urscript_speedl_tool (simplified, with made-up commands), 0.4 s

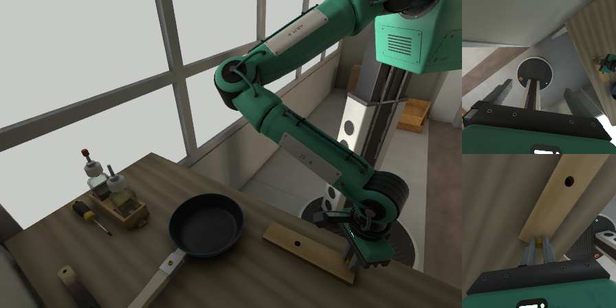R 244 515 291, 0 100 1, -10 -1 99, 15. L 651 82 427, 0 100 0, -98 0 -19, 110. Base. Camera 542, -3 57 82, 100 6 0

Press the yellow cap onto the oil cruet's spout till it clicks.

right: speedl(in_tool([0.001, 0.001, -0.049, 0.00, 0.00, 0.00]), a=5)
right: rq_move(255)
left: speedl(in_tool([0.000, 0.000, 0.000, 0.00, 0.00, 0.00]), a=5)
left: rq_move(0)
set_base([0.000, 0.000, 0.000])
